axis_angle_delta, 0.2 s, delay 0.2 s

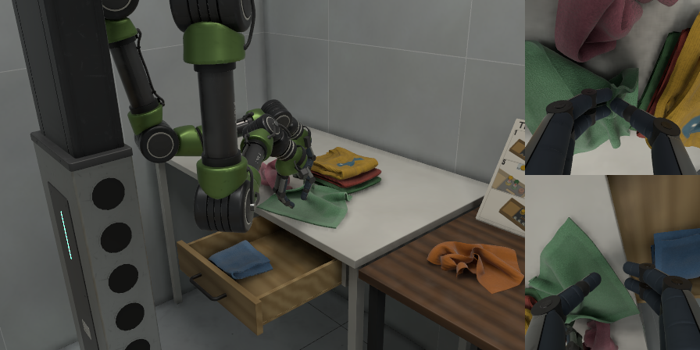R 423 -19 865, 15 5 -99, -97 19 -14, 28, tips 0 -23 145, 12 22 146, -12 22 147. L 578 120 848, 16 -5 -99, 98 14 15, 0, tips 0 6 142, 12 -8 145, -12 -8 145. Base. Camera -414 -1013 1479, 55 74 -38, 79 -61 -5

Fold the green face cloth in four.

right position: 2.8 -3.4 0.0; rotation: -0.08 0.43 0.90 6.6; gripper: 2.8; thumb: 0.0 0.0 0.0; index: 0.0 0.0 0.0; middle: 0.0 0.0 0.0
left position: 0.4 -1.6 -1.1; rotation: -0.71 -0.67 -0.21 0.2; gripper: 0.0; thumb: 0.0 0.2 0.1; index: 0.0 -0.1 0.0; middle: 0.0 -0.1 0.0
base: 0.0 0.0 0.0
